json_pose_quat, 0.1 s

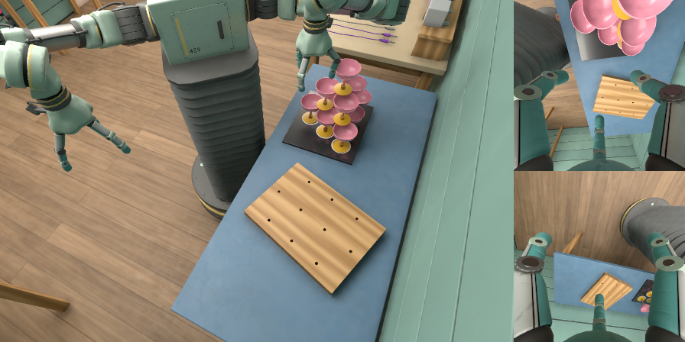R 437 -330 386, 0 0 -100, -57 82 0, 142, tips 0 -82 147, 71 41 147, -71 41 147. L 315 278 344, 1 1 -100, 27 96 2, 100, tips 0 58 147, 50 -29 146, -50 -29 146. Base. Camera 986 -1 952, -54 6 -84, 23 97 -8
{"right": {"position": [0.437, -0.330, 0.386], "rotation": [0.001, -0.300, 0.954, 0.000], "gripper": 0.142, "thumb": [0.000, -0.082, 0.147], "index": [0.071, 0.041, 0.147], "middle": [-0.071, 0.041, 0.147]}, "left": {"position": [0.315, 0.278, 0.344], "rotation": [0.006, 0.137, 0.990, 0.007], "gripper": 0.100, "thumb": [0.000, 0.058, 0.147], "index": [0.050, -0.029, 0.146], "middle": [-0.050, -0.029, 0.146]}, "base": [0.000, 0.000, 0.000]}

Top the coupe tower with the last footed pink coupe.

{"right": {"rotation": [0.000, -0.300, 0.954, 0.000]}, "left": {"position": [0.332, 0.231, 0.343], "rotation": [0.006, 0.137, 0.991, 0.004], "thumb": [0.000, 0.057, 0.147], "middle": [-0.051, -0.029, 0.146]}}
